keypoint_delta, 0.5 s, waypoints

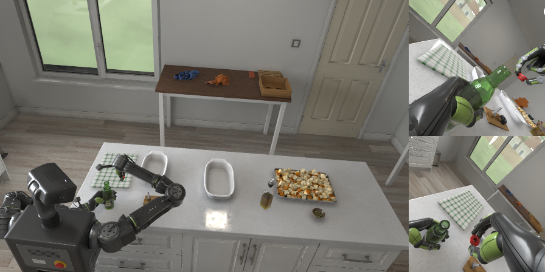R -367 1154 1171, 2 100 3, -24 -3 97, 21, tips 15 29 124, 24 65 125, 6 65 125, -10 40 62, -21 39 56. L -420 1290 1151, 98 8 17, 17 2 -99, 17, tips 15 -33 122, 21 -71 125, 4 -60 124, -12 -65 121, -27 -81 109. Base. Camera 1367, 4 59 81, 100 -6 0

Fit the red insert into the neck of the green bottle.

R443497485494500506492500496t500502500i500500499m500498499r500500500l500500500 L499501500497500516502500486t501477492i500511498m500506498r500504499l501500500 B500500500
